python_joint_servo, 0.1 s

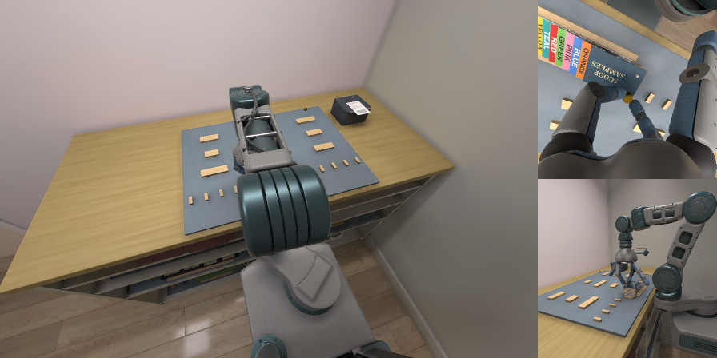R joints -34 38 -27 130 0 77 -74, 395 78 1050, 0 0 -100, 35 94 0, 15, tips 0 -17 157, 121 0 141, 0 17 157, -118 0 144. Torso joints 581. Base. Head -17 53. Camera 11 142 1544, 58 -17 -80, -29 -96 0
arm.servo_j([-0.590, 0.662, -0.475, 2.277, 0.002, 1.344, -1.289])
arm.gripper.move(0.015)
arm.move_thumb(0.000, -0.017, 0.157)
arm.move_index(0.121, 0.000, 0.141)
arm.move_middle(0.000, 0.017, 0.157)
arm.move_ring(-0.118, 0.000, 0.144)
torso.move(0.581)
base.move(0.000, 0.000, 0.000)
head.move(-0.290, 0.927)

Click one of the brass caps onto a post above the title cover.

arm.servo_j([-0.590, 0.661, -0.471, 2.296, 0.003, 1.322, -1.288])
arm.gripper.move(0.012)
arm.move_thumb(0.000, -0.015, 0.157)
arm.move_index(0.122, 0.000, 0.141)
arm.move_middle(0.000, 0.015, 0.157)
arm.move_ring(-0.117, 0.000, 0.144)
